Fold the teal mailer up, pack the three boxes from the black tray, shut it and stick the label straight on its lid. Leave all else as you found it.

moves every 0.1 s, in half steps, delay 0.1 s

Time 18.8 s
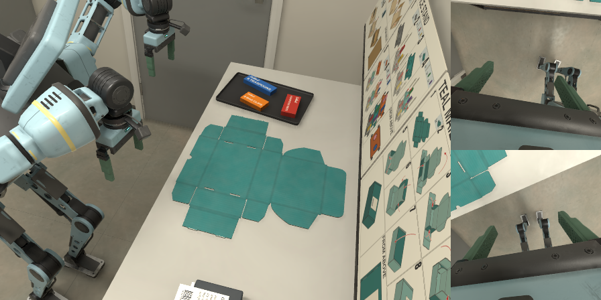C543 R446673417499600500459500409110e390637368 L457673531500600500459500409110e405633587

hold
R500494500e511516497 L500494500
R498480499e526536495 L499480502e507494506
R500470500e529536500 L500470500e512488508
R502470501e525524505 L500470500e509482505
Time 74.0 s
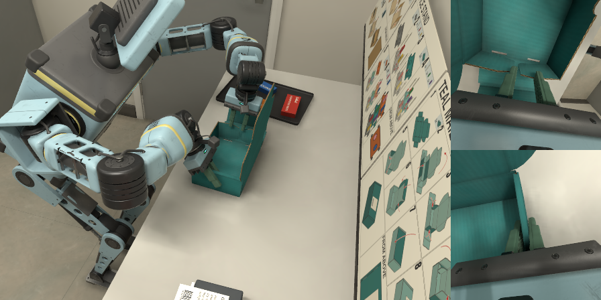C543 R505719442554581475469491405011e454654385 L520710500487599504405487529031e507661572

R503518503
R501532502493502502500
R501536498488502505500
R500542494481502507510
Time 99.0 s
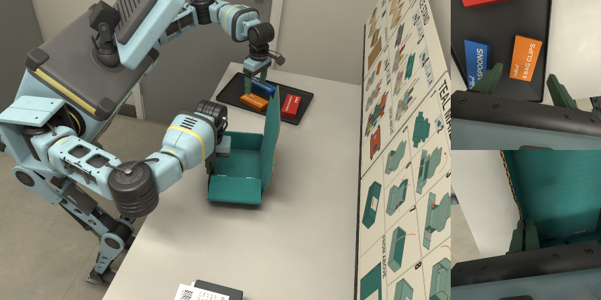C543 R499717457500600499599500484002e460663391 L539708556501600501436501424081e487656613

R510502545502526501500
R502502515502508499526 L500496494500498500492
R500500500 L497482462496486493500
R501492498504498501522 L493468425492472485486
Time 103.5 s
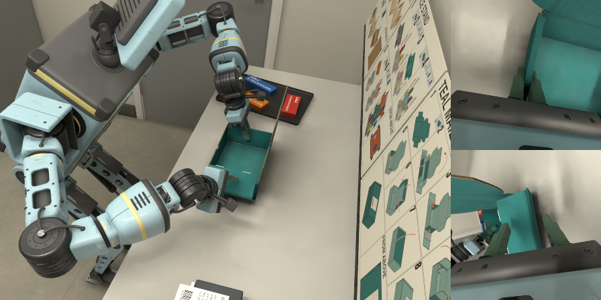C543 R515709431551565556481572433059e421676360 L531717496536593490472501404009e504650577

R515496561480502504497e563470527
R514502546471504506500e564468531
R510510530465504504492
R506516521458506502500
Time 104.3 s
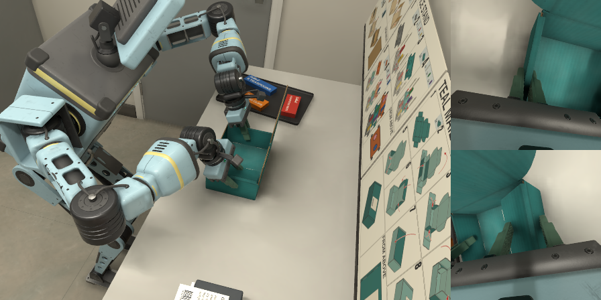C543 R518713443551584516474533409048e443665373 L531717496536593490472501404009e504650576

R500520500484500504500
R501514502491500503500
hold
R500504500500500500500
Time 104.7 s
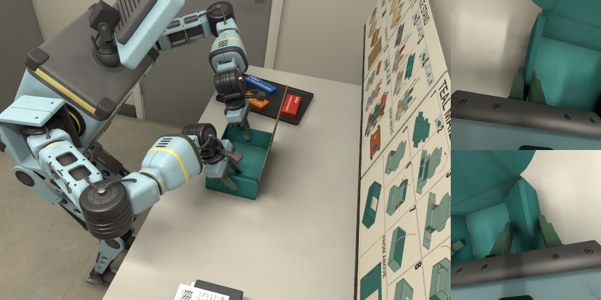C543 R518715443550586509473526407045e446665375 L531717496536593490472501404009e504650576

R500502500
R500502500500500500503
R499506496492500500500
R498514491476502497492e518484518
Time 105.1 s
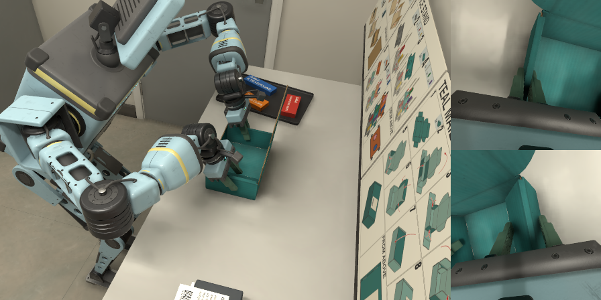C543 R518716443550586507473523406048e447665375 L531717496536593490472501404009e504650576

R496516486466502496500e524476526
R494514484463502497476
R496508484464502496500
R496504486466500496500
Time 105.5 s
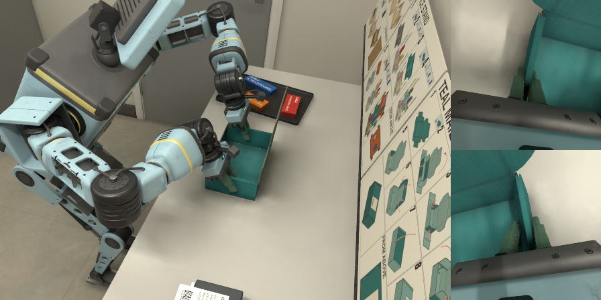C543 R517719440553583484473499404024e452661381 L531717496536593490472500404009e504650576

R497502491476500497500
R499500498488500499500
hold
hold
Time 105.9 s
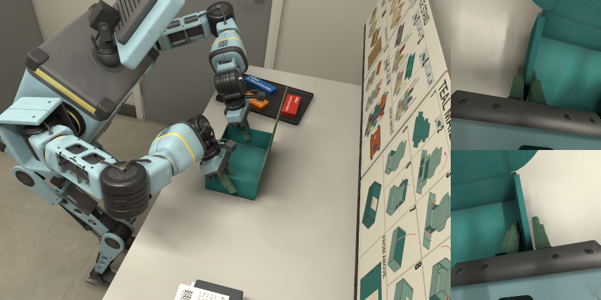C543 R517719439554580474473488405024e454659384 L531717496536593490472500404009e504650576

R501502498500500500483
hold
hold
R500500500
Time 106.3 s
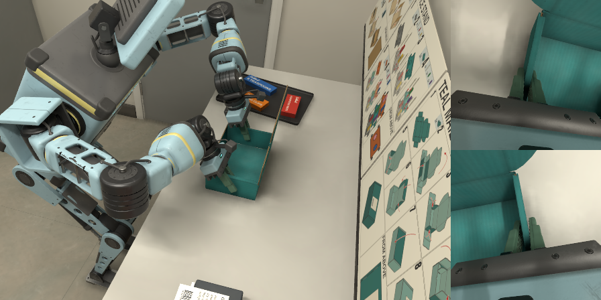C543 R517718439555580476473490404011e454659383 L531717496536593490472500404009e504650577

hold
hold
R499504498493504502496
R499506498
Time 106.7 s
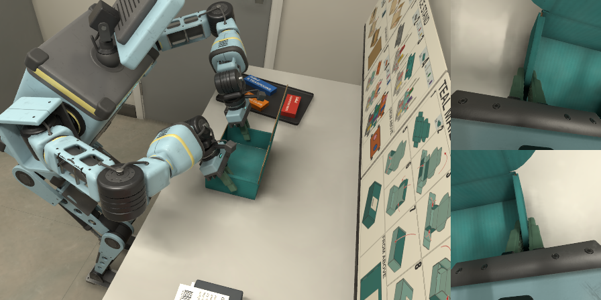C543 R517718439555580478473492404010e453660383 L531717496536593489472500404009e504650577

R501518498 L500504500
R501530498491502503500 L500506500
R499532496484502506500
R498536491479504508510
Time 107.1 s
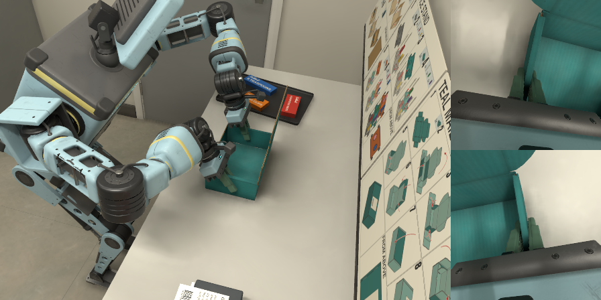C543 R517719439556580478474491404011e453661383 L531717496536593490472501404009e504650576

R497540489474504509508
R501524488475504505505e524494530
R501526484478504504500e521494527
R502528486479504502507
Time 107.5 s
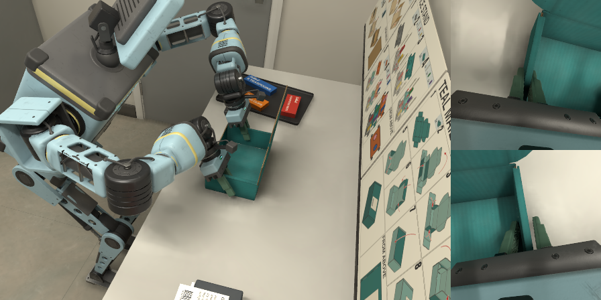C543 R516722438551580467475478406026e457659387 L531717496536593490472500404009e504651576

R502528486
hold
R503530490492502498500
R505530491494502498509
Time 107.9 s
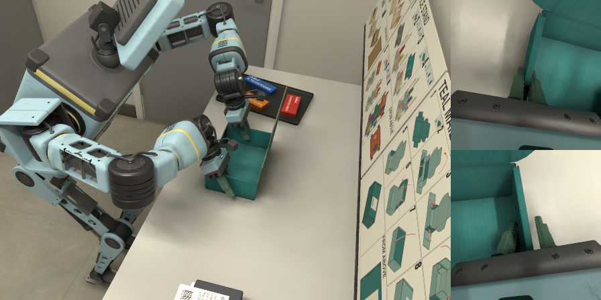C543 R516722437550579463475473407033e458658389 L531717496536593490472500404009e504651576

hold
hold
R506528493
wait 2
R506514493
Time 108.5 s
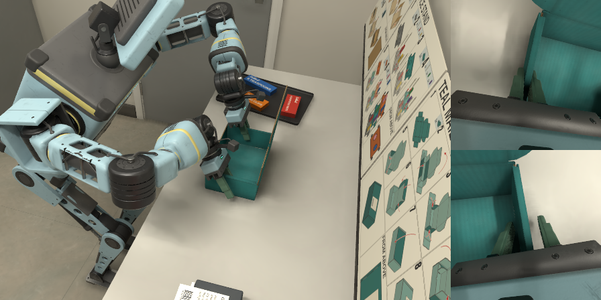C543 R515722437548580463475472407042e458658389 L531717496536593490472501404009e504651576

R505502491
R505500485
R502502480
R499510481
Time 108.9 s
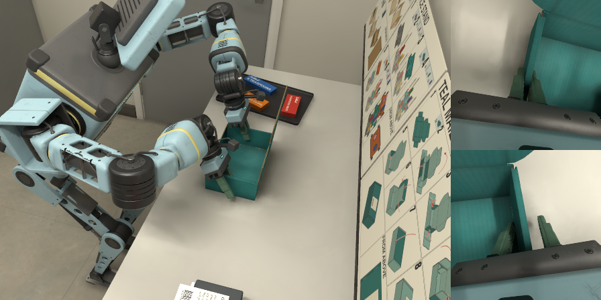C543 R515721435549578462474471408042e458658388 L530717496536593490472500404009e504651576

R500518487
R501526490
R501532490
R501530490
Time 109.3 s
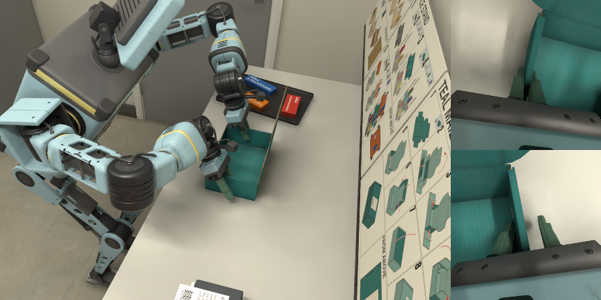C543 R515722435549578462474472408042e457658388 L530717495536593490472500404009e504651576

hold
hold
hold
R504510499499500496500
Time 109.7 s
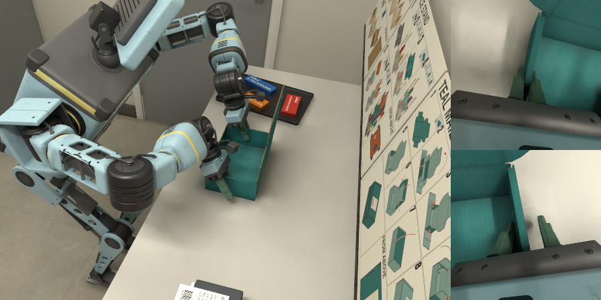C543 R515722435548579462474472408042e457659388 L530717495536593490472500404009e504651576

R507492511504500495500
R508472515515500498500e490488491
R502452513528502504500e477478479
R493434510530504513500
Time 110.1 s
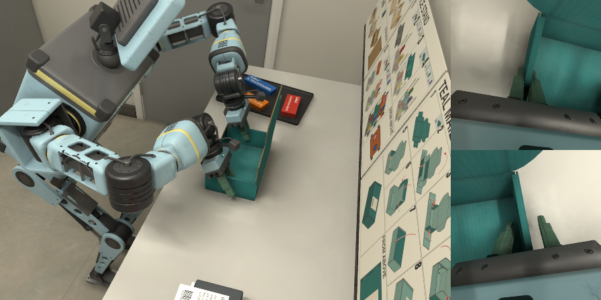C543 R516716437546584472473483405042e455657386 L530717495536593490472500404009e504651576

R485424510528502519500 L501506502502500501521
R481418507527498523500
R483422501522492523500
R489442480515476521500
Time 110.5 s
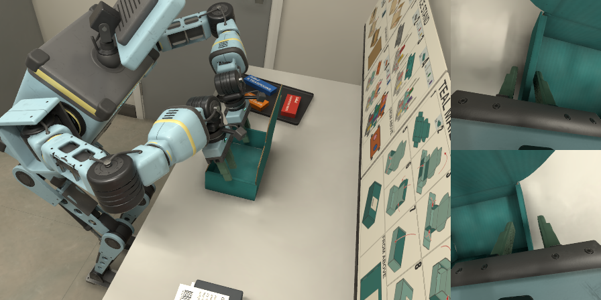C543 R512699439532594490476498403042e450652382 L531718496536593491472501404030e504651576

R498466458508458517500e469500470 L500494500500500500505
R504478445504450514500e471508471 L498460499501500502500
R504482443500446513500e476508476 L493422502502500507505
R504484443500444513500 L491406503502500509500
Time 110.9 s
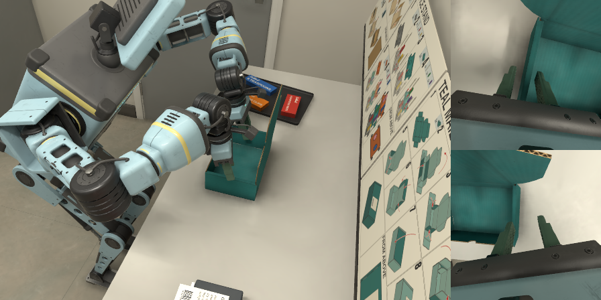C543 R512693428522598503511501401042e444653376 L530709496534594491472501404040e503647577

R506484443500444513500 L493412508502502509500
R510486451500444513500 L503450538503506509500
R516484459499442510500 L516490574505510510500e484506560
R526484474500440508500 L519508589505512510500e481514572
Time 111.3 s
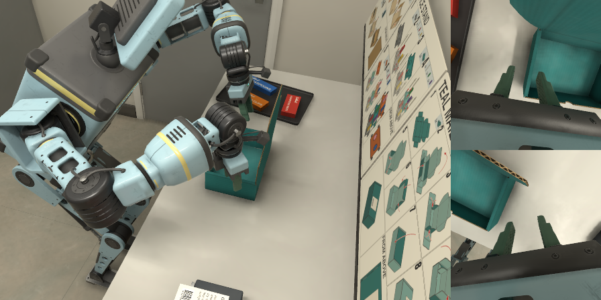C543 R514690418511599511547505412042e443654375 L530697502528596492469501405040e501643580

R536484486498440506500 L519508591505514510507e479520571
R539486487499438504500 L518512589505516510500e479524565
R541486489499438504500 L518516589507516511515e478526560
R541486489499438504500 L515518590507518512500e475522555
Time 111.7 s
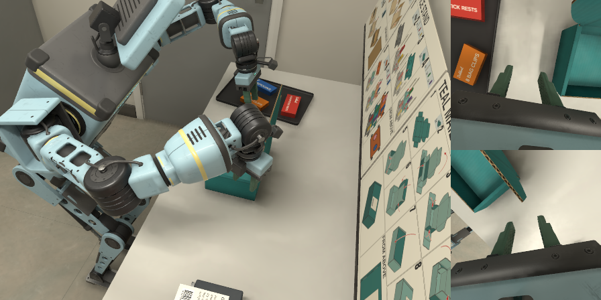C543 R523686414499599515585509447042e453653384 L534700525518598494457502410057e495649599

R538486490499442504500 L513520589508520515512
R525492495499464504500 L511522589508520515500
R509496498 L511524589509522513511
L511522589509522513500
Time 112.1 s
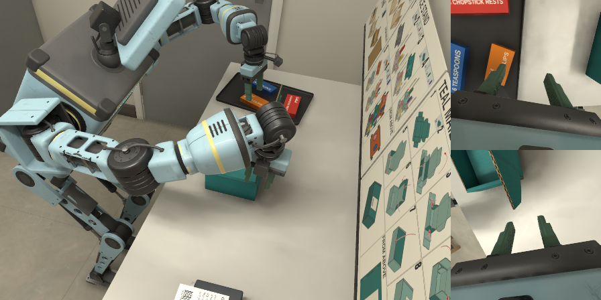C543 R528684413492599514595511473042e460651394 L537705545507600497443502418080e490654609

R499500498499500498500 L511520583509520513500e481514528
L506512550e490504514
L504504516501504502500e497500503
hold
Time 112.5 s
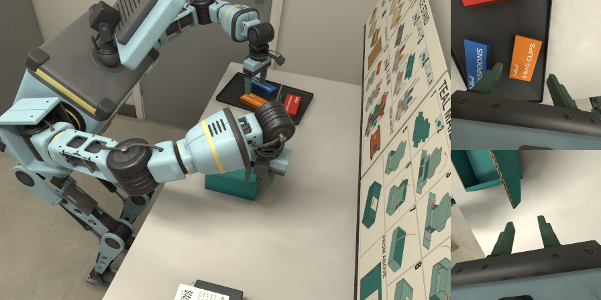C543 R528684413493599513596510473042e459651393 L538708556500600500435501424080e487656613

L501500498
hold
hold
L505538504500498500487
L508572507
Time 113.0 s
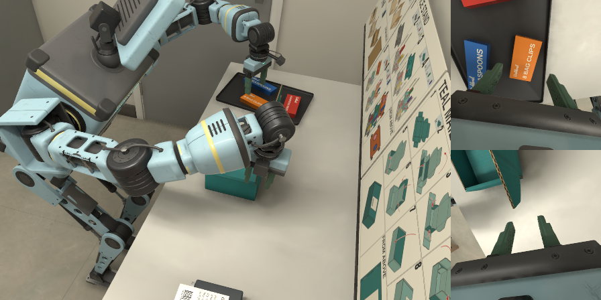C543 R528684413493599513596510473042e459651393 L539708556500600501435501424080e487656613

L504578507
L501560502
L500534500
hold
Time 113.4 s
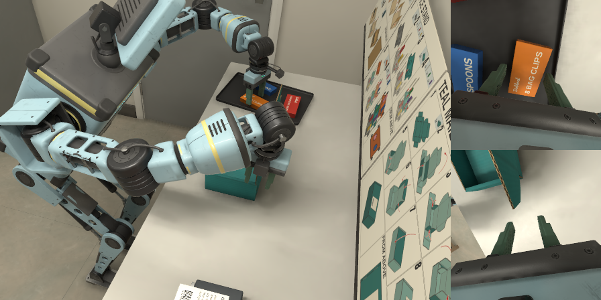C543 R528684413493599513596510473042e459651393 L540723557500600501436501423067e488662614

hold
L500500500500500500478
L500500500
hold
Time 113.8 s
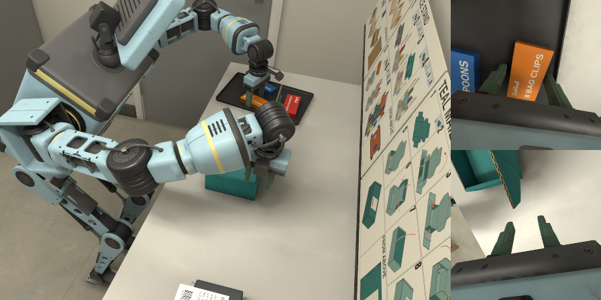C543 R528684413493599513596510473042e459651393 L540724557500600501436501423058e488662614

hold
hold
hold
L500458500e496480501
L499416498500498500490e494464498
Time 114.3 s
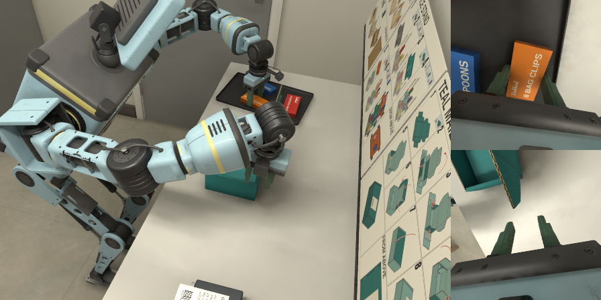C543 R528684413493599513596510473042e459651393 L540721557500600501436501423053e488661614

L496400486500496500500e498460491
L493412473502494501500
L491438445502488501500
L488466419500480500500
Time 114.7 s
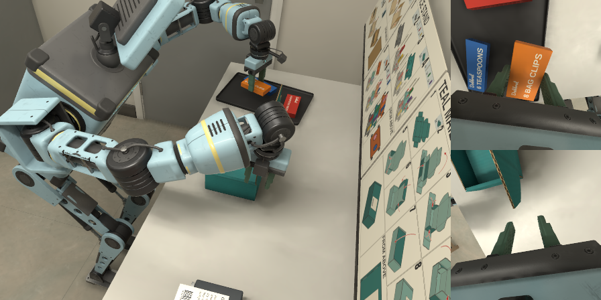C543 R528684413493599513596510473042e459651393 L538702551500600501440501420053e489653609

L486486406500478500500e532474443
R500500500 L485494402500476500500e534478435
L485498402500478500500e533482432
L483500403498480501500e529482431
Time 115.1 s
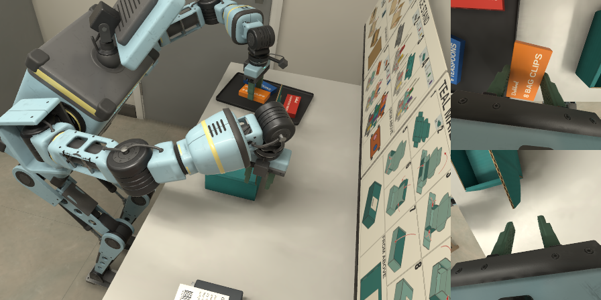C543 R528684413493599513596510473042e459651393 L536700532501600502454502411053e495649599

L481502403498484499500e525484428
L480504404500488500500e524492426
L478506404500492500500e521492423
L478506404500494500500e517494422
